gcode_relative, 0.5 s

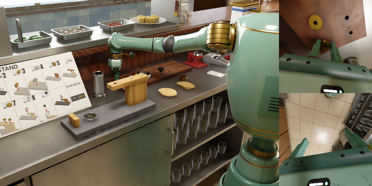R 335 -339 1183, 0 0 -100, 22 98 0, 110. L 274 740 939, 1 0 -100, -99 -15 -1, 29. Base. Camera -1147 356 1557, 89 16 -43, 18 -98 1

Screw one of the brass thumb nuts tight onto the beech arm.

T2 G91 G1 X0.5 Y0.1 Z43.5 A0.0 B0.0 C0.0 S15.8
